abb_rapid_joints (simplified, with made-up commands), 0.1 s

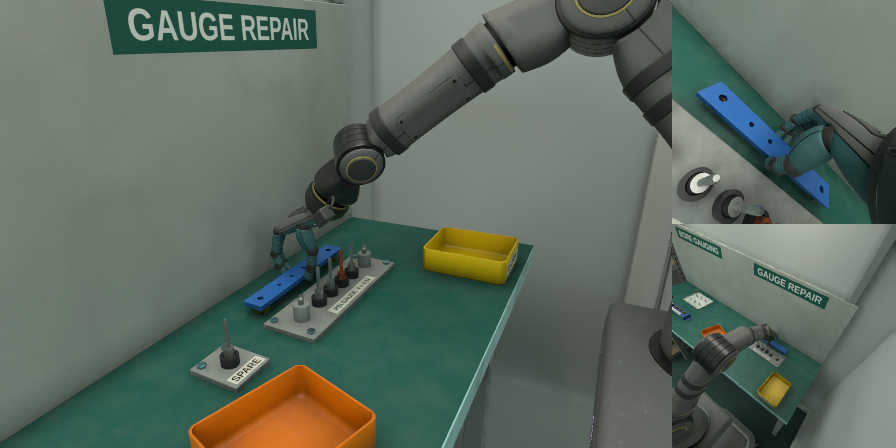R joints 22 36 29 97 -52 19 42, 596 17 824, 0 0 -100, 100 -1 0, 28, tips 13 19 105, 20 59 106, 6 59 105. Torso joints 461. Base. Camera 199 552 1142, 48 -80 -35, -86 -51 -3
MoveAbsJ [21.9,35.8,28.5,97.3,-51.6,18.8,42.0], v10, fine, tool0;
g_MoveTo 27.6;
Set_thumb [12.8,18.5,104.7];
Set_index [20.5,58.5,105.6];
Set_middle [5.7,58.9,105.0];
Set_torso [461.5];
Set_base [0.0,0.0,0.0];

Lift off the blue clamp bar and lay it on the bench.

MoveAbsJ [21.7,35.9,28.4,97.3,-51.7,18.7,42.2], v10, fine, tool0;
g_MoveTo 26.3;
Set_thumb [12.3,18.0,104.7];
Set_base [0.0,0.1,0.0];
